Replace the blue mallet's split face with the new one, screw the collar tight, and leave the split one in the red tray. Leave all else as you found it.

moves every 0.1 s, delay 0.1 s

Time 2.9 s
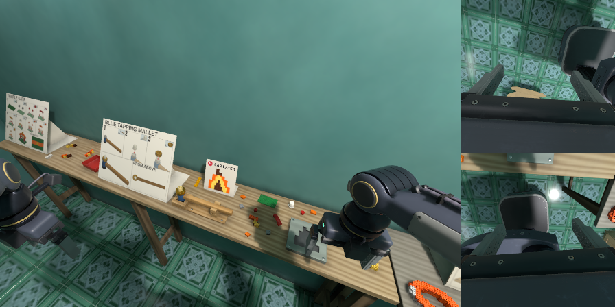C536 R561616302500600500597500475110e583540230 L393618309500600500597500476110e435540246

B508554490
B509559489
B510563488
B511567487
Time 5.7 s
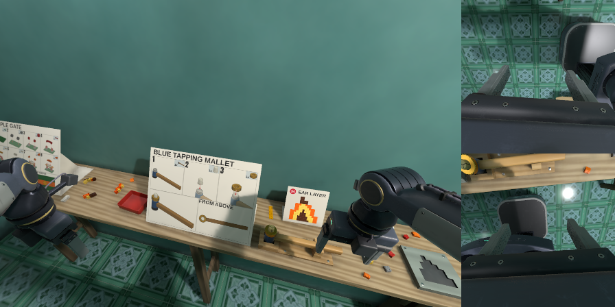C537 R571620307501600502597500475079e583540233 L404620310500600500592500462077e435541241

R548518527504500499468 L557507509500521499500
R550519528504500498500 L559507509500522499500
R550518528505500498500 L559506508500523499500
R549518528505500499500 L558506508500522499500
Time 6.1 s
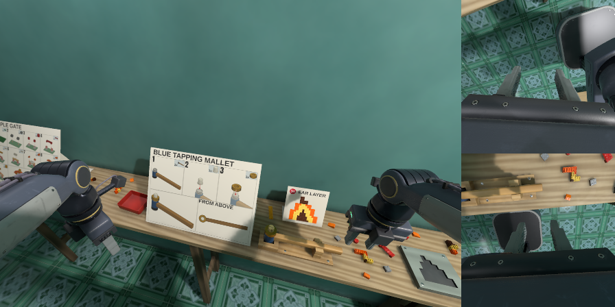C537 R591628319502600507597500475039e582540244 L428623314500600500576500435055e431542240

R549518528505500499500 L558507508500522499500
R549518528505500498500 L558507509500522499500
R549518528505500498500 L558507509501522499500
R549518528505500499500 L558507508500522499500
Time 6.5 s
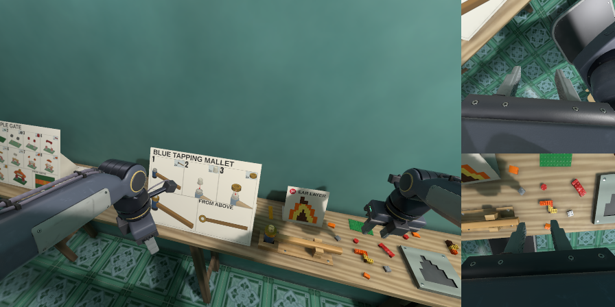C537 R612636331504599514597500475039e586544259 L453626318499600500550500414055e428541251

R550519528505500499500 L560507509500523499500
R549518528504500498500 L560507509500523499500
R547517527504500498500 L559507509500522499500
R544516526505500499500 L558506509500522499500
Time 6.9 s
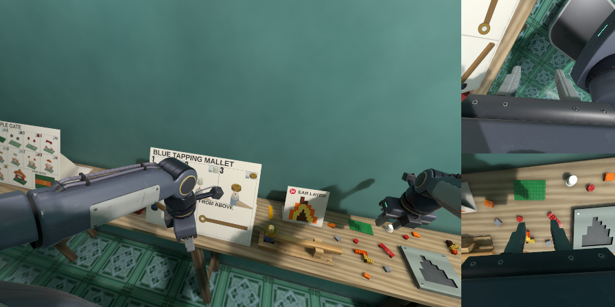C537 R633644343505598519597500476039e594554273 L478629322499600500518500402055e430540272

R538514522504501499500 L558506510500522499500
R530511517503501499500 L557507511500522499500
R519506512503500499500 L556507514500521499500
R512503507 L556506518501520499500
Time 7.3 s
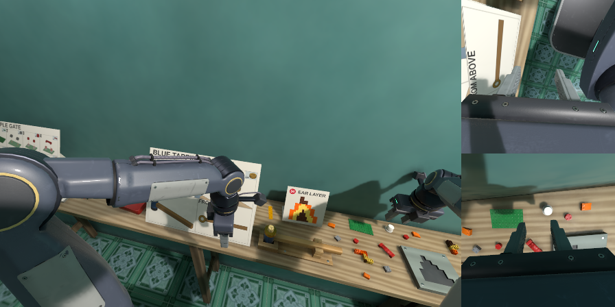C537 R649650352506597524597500475039e601564280 L503632327500600499486499401055e443543294

R505501503 L552505522501518499500
L548505525500517499500
L539504523500514499500
L530503519501511500500
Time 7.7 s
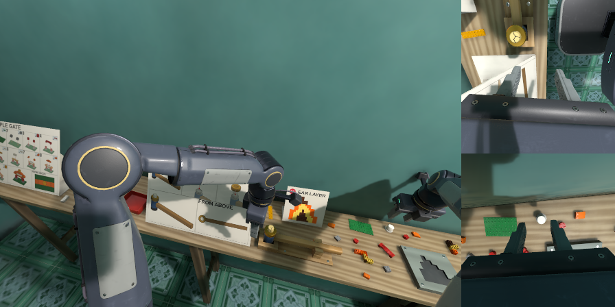C537 R651651353507597525597500475039e602565281 L527635337500600499458499409055e458551310

L520502514501507500500
L511501508500504499500
L504500504
hold
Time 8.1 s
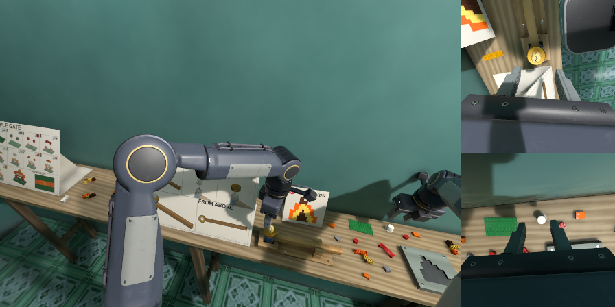C537 R651651353507597525597500475039e602565281 L533635342500600499451499413055e463554314

L499499500501500500500
hold
hold
L499500499
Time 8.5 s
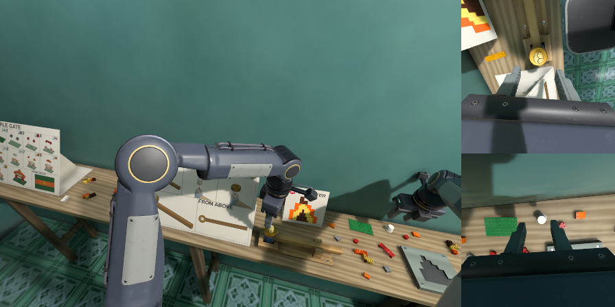C537 R651651353507597525597500475039e602565281 L533635342500600500451500413055e464554313

R498498499 L498500499
hold
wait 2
R500502500 L499503499
R501507500 L500509498
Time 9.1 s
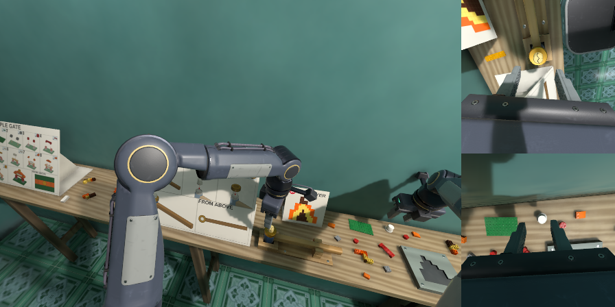C537 R650651353507597525597500475039e602565281 L533636342500600500451500413055e464554314

R502515500 L501517498
R503521500 L502522498
R503522500 L502523498
R502519500 L501521498
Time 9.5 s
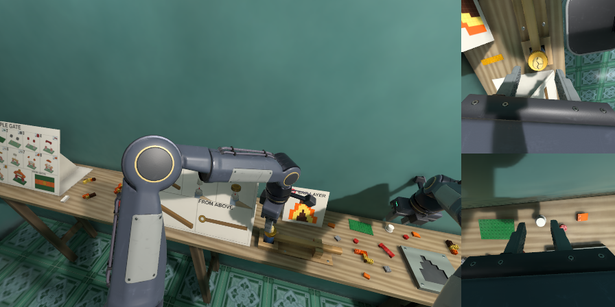C537 R652659354507597525597500475039e604569283 L534645341500600500451500413055e466556316

R500518500 L500519499
R499517499 L499517499
R499513499 L499514499
R499508499501500500460 L498510499500500499460
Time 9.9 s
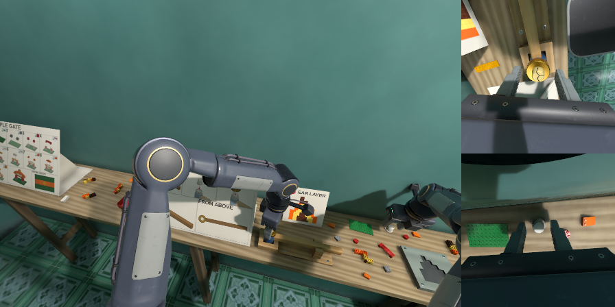C537 R652667354507597525597500475039e606572285 L534652341500600500451500413055e468558318

R499504499 L499505499500500499460
R499501500500500500500 L499501500500500500460
L499499500
L499499499500500500460
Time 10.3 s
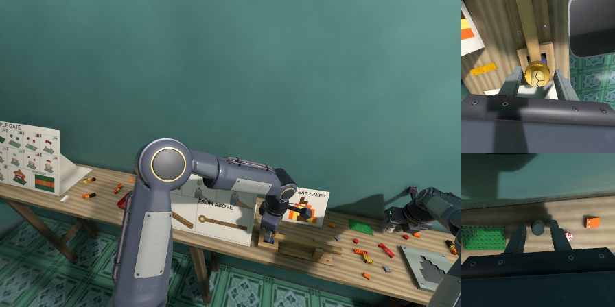C537 R652668354506597525597500475024e606573285 L534654341500600500451500413039e468559319

R499498499 L499499499500500500490
R499497499 L499499499500497500490
R499493499 L499499499500482500490
R499488499 L499499499500465500500
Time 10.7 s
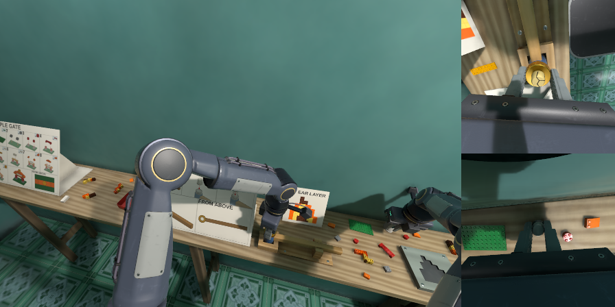C537 R652668354506597525597500475018e606573284 L534654341500600500456500410038e469558318

R499478499 L499499499500454500500e506495493
R498468499 L499499499500448500500
R492457495 L499499499499444500500
R484454489 L499499499499445500500
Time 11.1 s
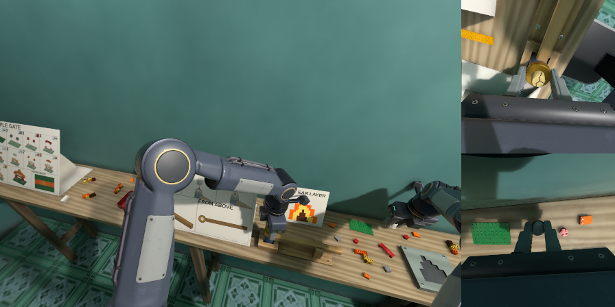C537 R651655353506597525597500475018e603567281 L534654341500600500535500406038e472555314

R471461480 L499499499500444500500
R459474472 L499499499500443500500
R452485467 L499499499499444500500
R450489466 L499499499499445500500
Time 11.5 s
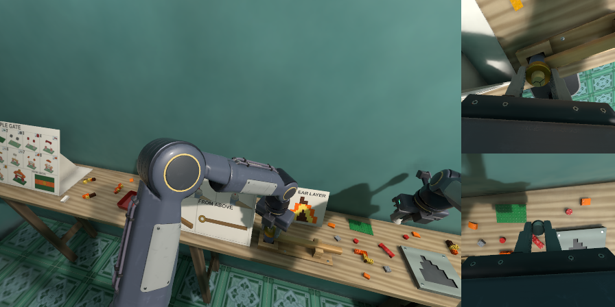C537 R639643344507596526597500475018e594551268 L535654341500600500589500454038e477552308

R451490467 L499499499500445500500
R454491469 L499499499500444500500
R460493473 L499499499500443500500
R468494478 L499499499500444500500
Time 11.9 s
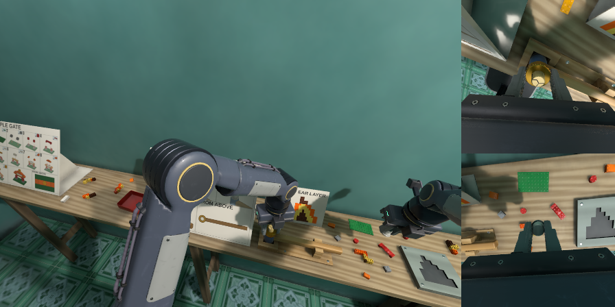C537 R619639331507596526597500475018e586543252 L535654341500600500594500534038e483550302

R478496484 L499499499499444500500
R487497491 L499499499499445500500
R494498496 L499499499500444500500
L499499499500445500500
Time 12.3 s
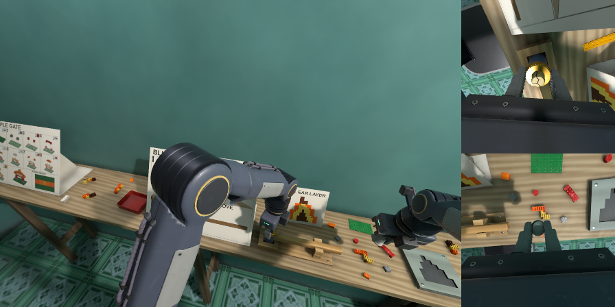C537 R611638325507597525597500475018e585541246 L535654341501600500528500596038e489549296

L499499499500450500500
L499499499500457500500
L499499499500474500500e505501497
hold
